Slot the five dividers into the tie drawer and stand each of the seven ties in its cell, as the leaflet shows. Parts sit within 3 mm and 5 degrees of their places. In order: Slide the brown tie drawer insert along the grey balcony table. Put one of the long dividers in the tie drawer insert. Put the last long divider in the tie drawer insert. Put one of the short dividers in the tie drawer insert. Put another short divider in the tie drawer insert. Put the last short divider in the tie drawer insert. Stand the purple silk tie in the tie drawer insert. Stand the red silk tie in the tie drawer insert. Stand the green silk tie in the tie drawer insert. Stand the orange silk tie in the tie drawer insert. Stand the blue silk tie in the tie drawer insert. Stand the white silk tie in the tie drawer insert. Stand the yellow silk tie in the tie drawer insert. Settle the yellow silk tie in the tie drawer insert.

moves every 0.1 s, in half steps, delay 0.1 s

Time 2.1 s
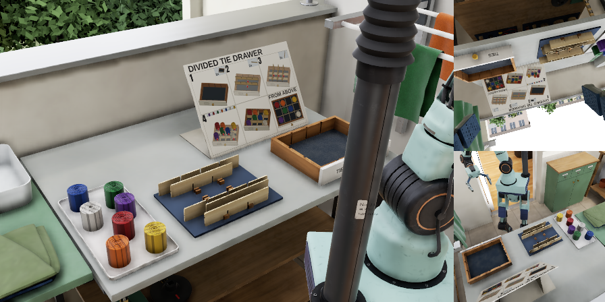C530 R616629476438542566427498432138e611527423

hold
B501501505
B505504518
B509507535
B513511550
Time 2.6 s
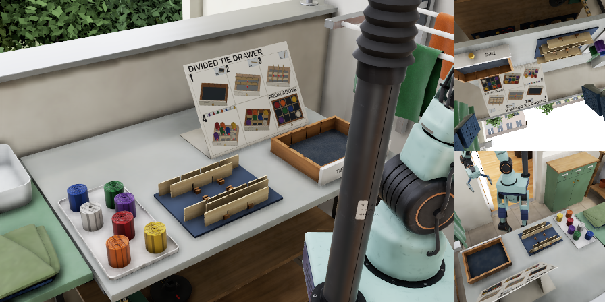C530 R613629478435542564429499429138e610527425

B515513559
B517514565
B517514566
B515513560
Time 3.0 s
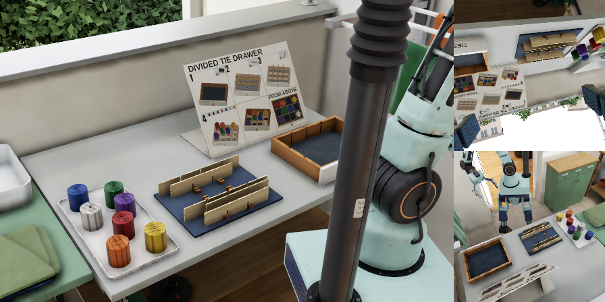C530 R594629490425542551443498418138e602527436

B513512552
B509508537
B505504520
hold
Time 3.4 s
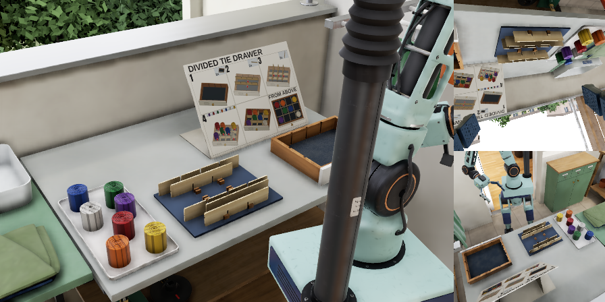C530 R579629495419542540455498411138e593527444

hold
hold
hold
hold
R508514502490494490460
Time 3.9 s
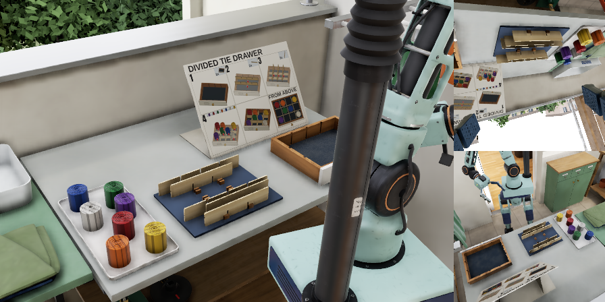C530 R579629495419542540455499411138e593527444

R515526503481486479460
R519530505478484474460
R521530504478484474460
R525530504480484473460
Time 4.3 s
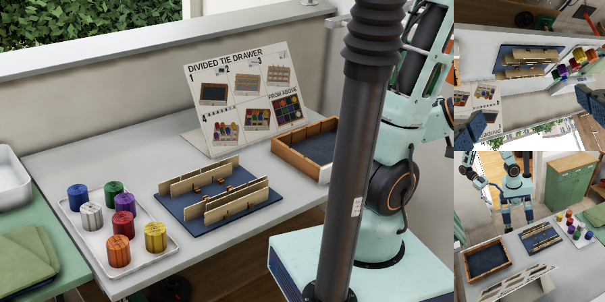C530 R582633496422556528462493408118e590526445

R531530505482484469460
R532528507485484470460
R532528507487484469460
R535528510487484469471
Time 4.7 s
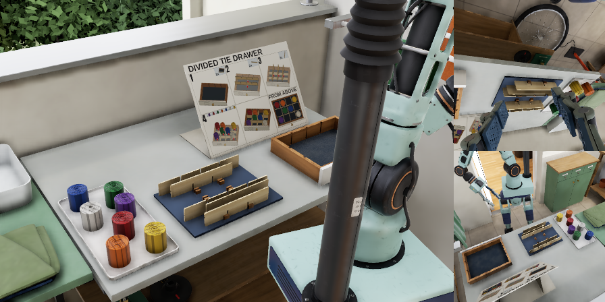C530 R588640497434574510472488405060e588526448

R540526514488484468500
R542526517492482466500
R541526520494482466500
R542526524494482466500
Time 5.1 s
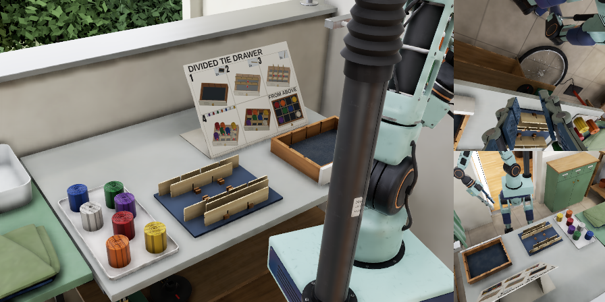C530 R597646500453588495481485403031e587527452

R545526530494482466500
R542524536497480467500
R542524541502480467500
R540524546503480466500
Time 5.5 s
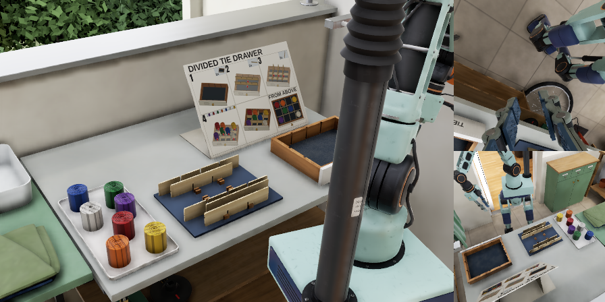C530 R606651506477597487492485401031e586528457

R538522550504480467500
R535522556505478469500
R532522560507478468500
R525522564508478470500
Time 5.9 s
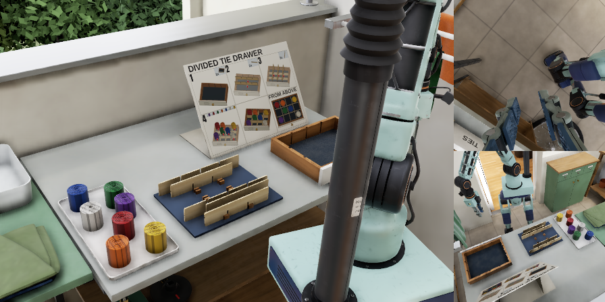C530 R614656517503599489504488401031e585531464

R520520571508476470500
R515520574511476471500e481518539
R509520576512476472500e478518538
R502520580514476471500e468520541
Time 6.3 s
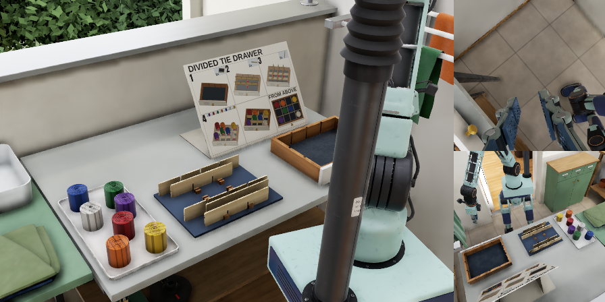C530 R619661533525597497519492402031e581534473

R495520584515474473500
R485518587516474475500
R479518588516474475500
R468518590517472477500
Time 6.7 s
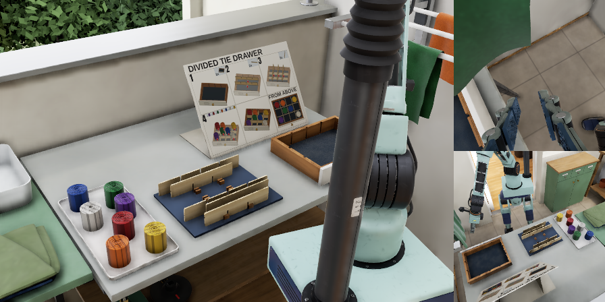C530 R618665551542590513536496407031e573539482

R464516585518472478500
R463512576516476479500
R465512564513480483500
R480506537508488491500
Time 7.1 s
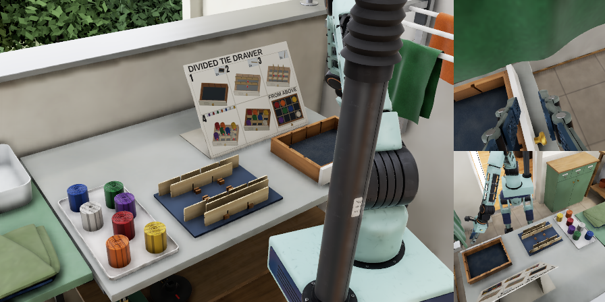C530 R610669569551580532553499415031e558547491

R494500510
hold
hold
hold
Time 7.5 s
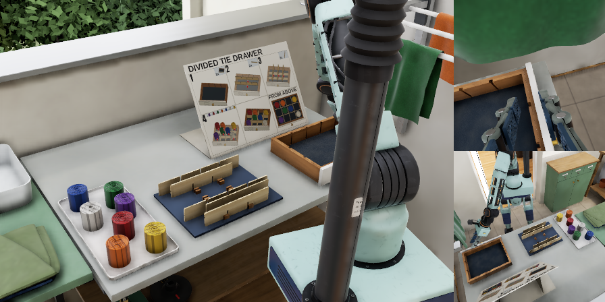C530 R607670574552577537558500418031e552551493

hold
R503500498
R504500500
hold
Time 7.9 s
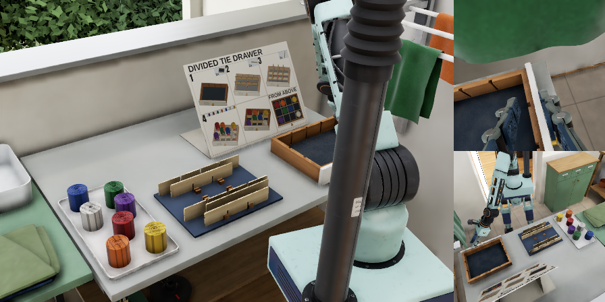C530 R608670573552577537558500418031e551551493

hold
hold
R502522499
R504544500500498500500e488528523
R505548501e487532526
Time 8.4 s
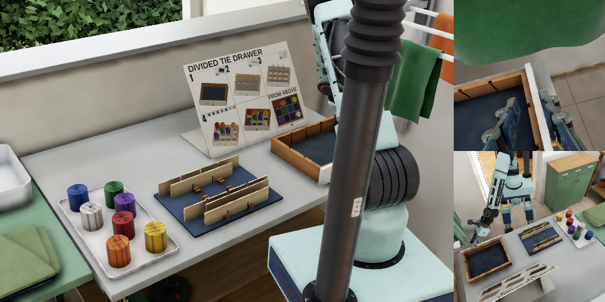C530 R608672573552577537558500418031e551552494

R503540501e481530520
R498534501e478530517
R498532501e477528516
R500520500e484518509
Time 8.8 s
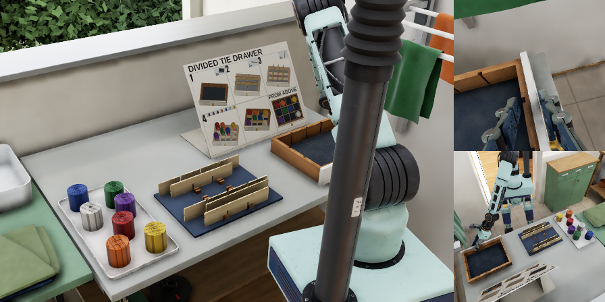C530 R608681574552577537558500419031e547559499

Re494506501
hold
hold
hold
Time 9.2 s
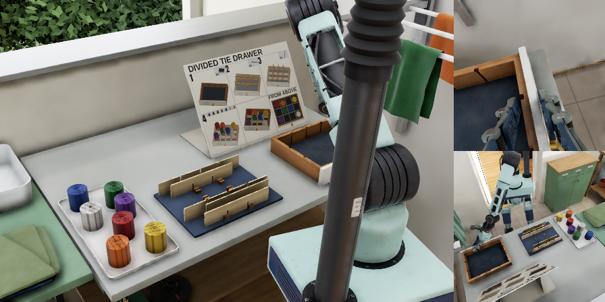C530 R608684573552577537558500419031e545561500

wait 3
R498500501
hold
R500500500
hold
R500500500500500500481
hold
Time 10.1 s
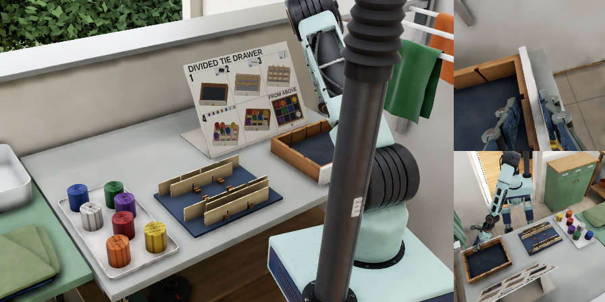C530 R608684574552577537558500419031e545561500

hold
hold
hold
hold
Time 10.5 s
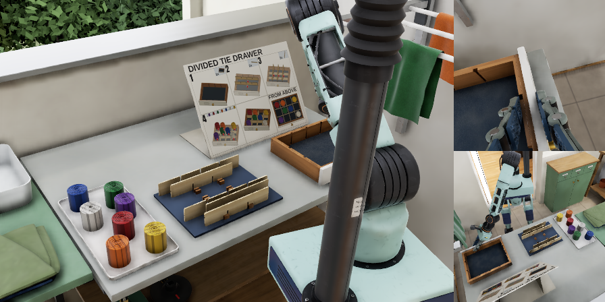C530 R609684573552577537558500419024e546561500

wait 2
R491500496500504500500
R478500482500514500500
R467500471500524500500
R462500466499526503500
